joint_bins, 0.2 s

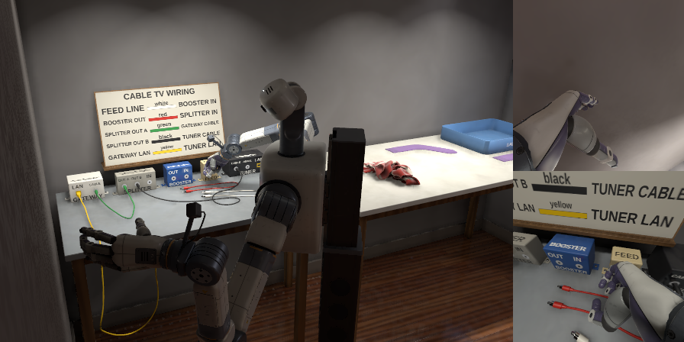R joints 61 98 -80 95 -112 33 -92, 491 -622 53, 43 34 -84, 46 -88 -12, 12, tips 17 28 106, 17 66 108, 6 44 74, -10 40 66, -21 39 59. L joints 19 36 71 124 78 -90 69, 370 502 385, 75 -66 1, -66 -75 -9, 96, tips 15 12 123, 21 -106 124, 4 -106 125, -13 -107 122, -28 -104 102. Torso joints 588. Base. Camera -66 1326 849, 15 -92 -36, -99 -16 0

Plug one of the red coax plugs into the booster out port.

127 110 133 106 159 120 61 32 128 128 128 128 128 128 128 128 128 128 128 128 128 128 128 128 128 128 128 128 128 128 255 128 128 128 128 128 128 128 128 128 128 128 128 128 128 128 128 128 128 128
